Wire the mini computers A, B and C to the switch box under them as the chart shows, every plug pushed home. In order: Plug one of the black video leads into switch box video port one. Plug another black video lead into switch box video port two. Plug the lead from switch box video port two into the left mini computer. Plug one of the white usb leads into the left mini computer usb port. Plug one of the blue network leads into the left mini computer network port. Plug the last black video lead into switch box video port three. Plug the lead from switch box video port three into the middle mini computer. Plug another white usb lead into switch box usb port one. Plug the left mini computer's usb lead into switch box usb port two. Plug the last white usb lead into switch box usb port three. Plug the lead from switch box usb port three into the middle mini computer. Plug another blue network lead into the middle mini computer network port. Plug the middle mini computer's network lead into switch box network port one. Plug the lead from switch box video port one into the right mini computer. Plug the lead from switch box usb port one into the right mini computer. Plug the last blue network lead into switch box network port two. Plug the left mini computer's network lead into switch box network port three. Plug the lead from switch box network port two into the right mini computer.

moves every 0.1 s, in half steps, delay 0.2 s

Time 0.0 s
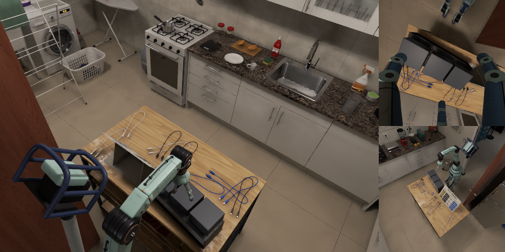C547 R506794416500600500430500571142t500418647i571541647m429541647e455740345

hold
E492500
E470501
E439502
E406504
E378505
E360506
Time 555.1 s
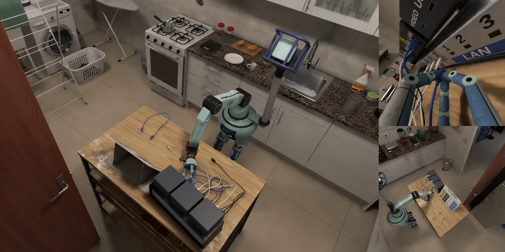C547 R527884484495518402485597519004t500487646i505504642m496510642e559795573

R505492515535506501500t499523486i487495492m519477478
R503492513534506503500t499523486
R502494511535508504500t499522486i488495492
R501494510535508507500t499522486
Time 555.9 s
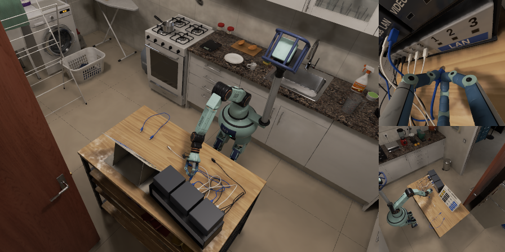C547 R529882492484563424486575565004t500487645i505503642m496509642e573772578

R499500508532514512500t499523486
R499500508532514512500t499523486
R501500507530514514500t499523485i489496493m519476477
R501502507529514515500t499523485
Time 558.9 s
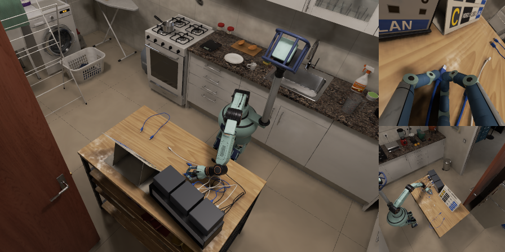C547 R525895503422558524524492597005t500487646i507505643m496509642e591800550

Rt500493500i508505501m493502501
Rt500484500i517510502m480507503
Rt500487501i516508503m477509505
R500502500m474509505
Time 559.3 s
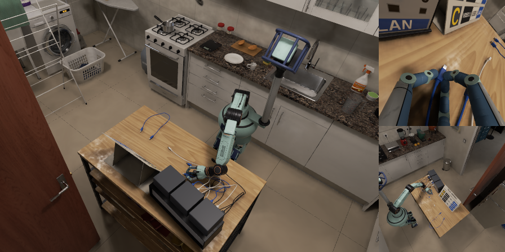C547 R525896503422558524524492597013t500482646i510507643m494511641e591800550

Rm474509505
Rm472509505
Ri502501500m471508504
R503508503m469508504
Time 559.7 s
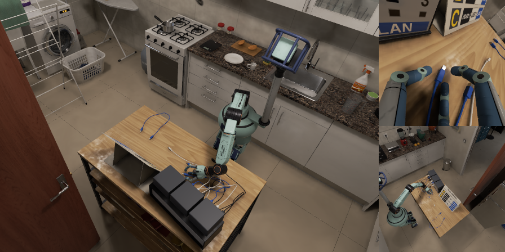C547 R524894503423559524524492597038t500469647i525515646m485516643e591800550

R503506503m468508504
R503502503m468507503
R504498502498502501500m468505502
R507488496496508498500m470504501
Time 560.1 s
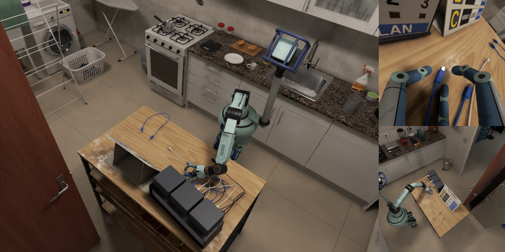C547 R524893503423559524524492597044t500469647i527516646m479518645e591799551

R509484492492514494500m472501501
R511488491491518492500m478500501
R509494489492518491500m485498500
R511498488491518489500m491498500
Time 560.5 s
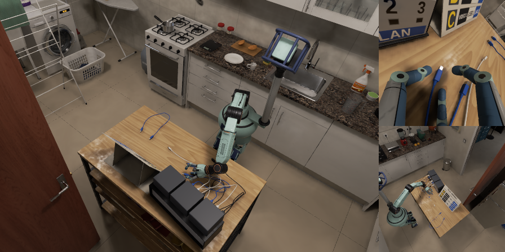C547 R526890503426561527529493596054t500469647i527516646m462521647e591798551

R511498488489520491500m495497500
R512496487487526488500m499495500
R514494485487530485500m504498500
R512494487488526486500m513499500
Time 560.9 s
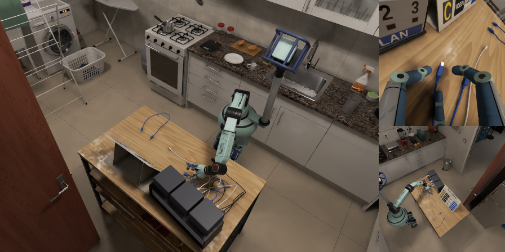C547 R528889501434568532542497591058t500469647i527516646m454518648e591799551

R509496489491520489500m517500499
R505496496495510494500m514499499
R502498499
hold
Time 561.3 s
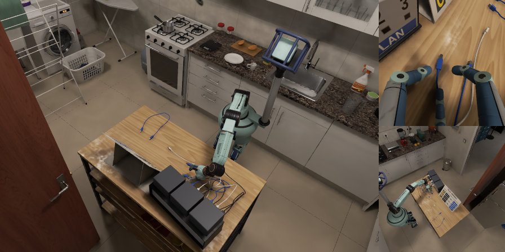C547 R531888498448577538558499581051t500469647i527516646m465516648e589804550

Rm502500500
hold
hold
hold
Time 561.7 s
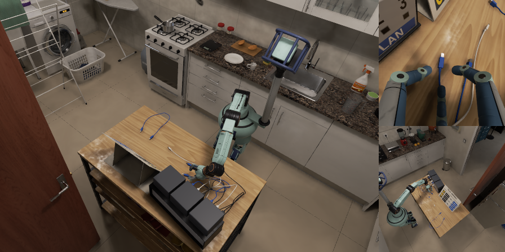C547 R532888498449578537559499581047t500469647i527516646m472515647e589804550

hold
hold
R478508514499500498500t500504500i497498500m504498500
R460516527t500506500i496498501m505497500
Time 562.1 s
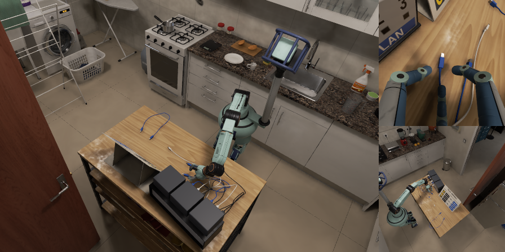C547 R532888498449578537559499581046t500469647i527516646m473515647e589804550

R463520524499498498500t500506500i496498501m505497500
R475522517499498498500t500504500i496497500m504498500
R488520508t500504499i496497498m504498498
R494516502t500508497i490494496m510494496
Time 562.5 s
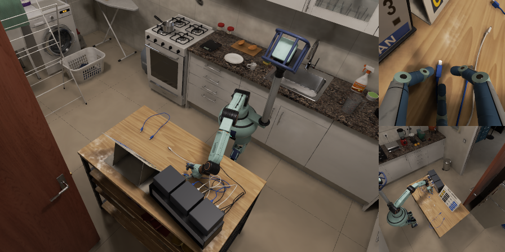C547 R525891502450578537559499581037t500474647i524514647m477513647e585803551

R498516501t500501500i499499500m501500500
R500518500t500498501i501501501m498501501
R500512500
Rm495502502
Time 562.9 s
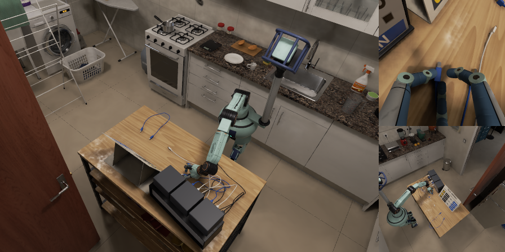C547 R524895503450579536558499581022t500481645i517509645m484509645e584805552

Rm493502503
Rm492502503
Rt500505500i497498500m497499503
R500508500m499499502
R500512500t500505500i496498500m500499502
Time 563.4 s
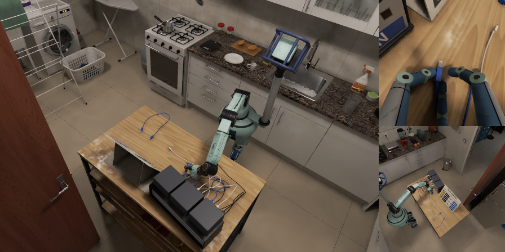C547 R524895503450579536558499581026t500478647i520511646m485510644e584805551

R498512501t500501500i496498500m500498502
R497512503i496498500m494501502
R497512503t500499499i496498500
R496514501i496498500
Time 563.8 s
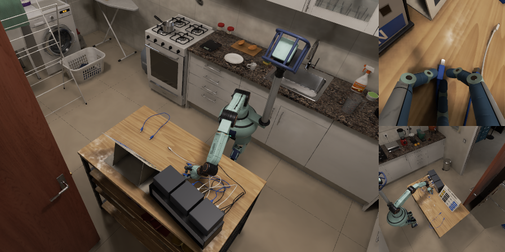C547 R524896503450579536558499581017t500481647i515509646m491508644e584806551

Ri496498501
Ri496498500
R497510503t500499500i495497500
Ri495497499
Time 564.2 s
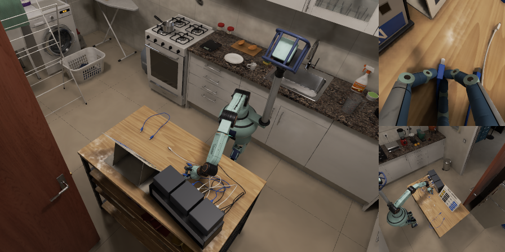C547 R524897503450579536558499581014t500480646i511507647m492509642e584807551

Rt500508497i490493494m501495500
Rt500518492i481488485m511489493
Rt500525487i475484477m519485485
Rt500523487
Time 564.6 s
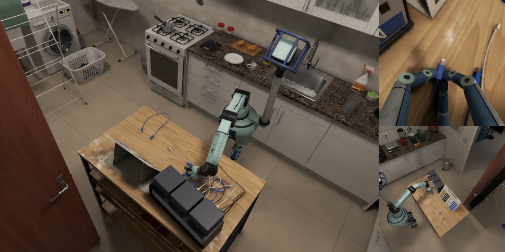C547 R524897503451579536558499581009t500481646i506505646m494508642e584807551

R498500501t500523487
R498490501m516486487
R498470501i477483480
R500456500t500518491i483486486m511490492
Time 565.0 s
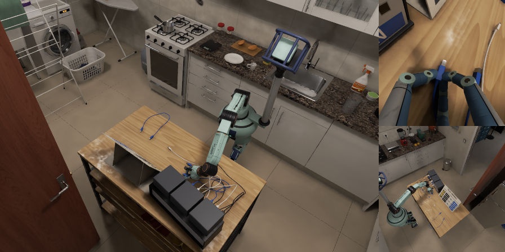C547 R524897503450579536558499581006t500482645i505505645m495506641e584806551

R501468502t500517492i485487488m509491493
hold
R500500500m510491493
hold
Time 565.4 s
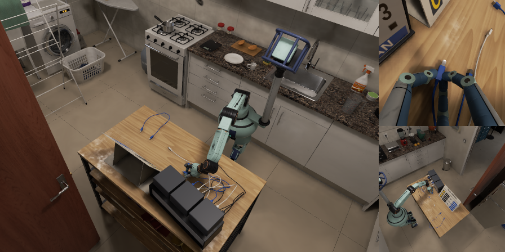C547 R524890503450579536558500581006t500482646i505505645m495506642e584802552

R500496500
R502476499497498500500
R502454499493496501500
R505446496486486502500
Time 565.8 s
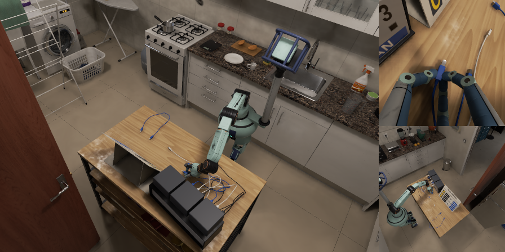C547 R524889503450579536558499581006t500482646i505505645m495506642e584802552

R508452493479476500500i486486488
R509464495477474498500t500519490i484485487m511490492
R507476496476474497500t499521488i482484484m514489489
R506484495473474497500t499524486i479482481m516487487
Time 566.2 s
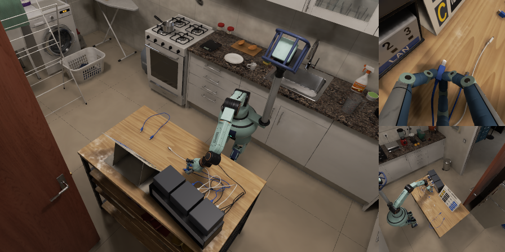C547 R525879501446582519547510588006t500482646i505504645m495506642e587787558

R506488495472474495500t499525486i478482480m517487486
R508492493471476494500
R506494495472478492500t499524486i478481480
R503498495471478491500
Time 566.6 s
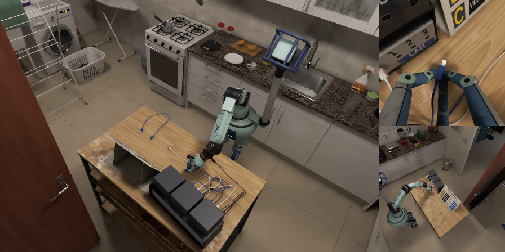C547 R526876499447585492530527591006t500482646i505504645m496506641e588773568

R503500495470478489500
R503500495470478489500
R502502493470480489500
R502504493470480489500
